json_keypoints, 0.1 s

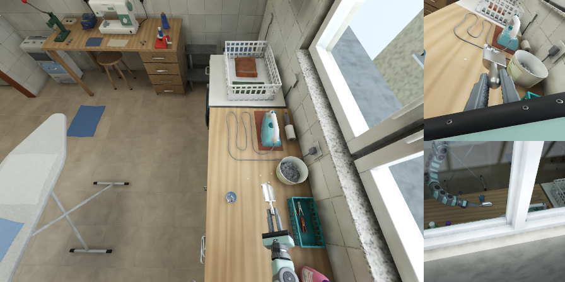R 472 -176 145, 84 40 -38, 55 -59 59, 21. Base. Camera 274 34 974, 39 24 -89, 53 -85 0
{"arm": {"points": [371.6, -223.5, 190.5, 460.6, -163.7, 132.9, 483.1, -187.7, 157.3]}, "base": [0.0, 0.0, 0.000]}

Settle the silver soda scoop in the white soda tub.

{"arm": {"points": [351.6, -230.7, 189.6, 437.1, -163.2, 138.1, 450.0, -173.5, 150.1]}, "base": [-0.1, 0.1, 0.000]}
